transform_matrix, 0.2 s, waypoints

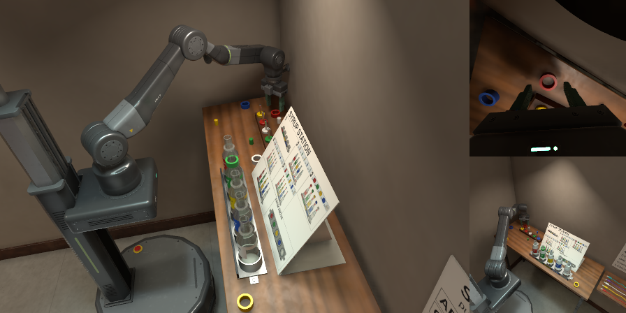R 700 314 51, 0 0 -100, 56 -83 0, 64. Base. Camera 425 -963 892, 4 76 -65, 98 -15 -11
matrix: 0.825 0.565 0.001 0.700 0.565 -0.825 0.001 0.314 0.001 0.000 -1.000 0.051; gripper: 0.064
base: 0.000 0.000 0.000

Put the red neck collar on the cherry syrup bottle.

matrix: 0.825 0.565 0.001 0.701 0.565 -0.825 0.001 0.314 0.001 0.000 -1.000 0.031
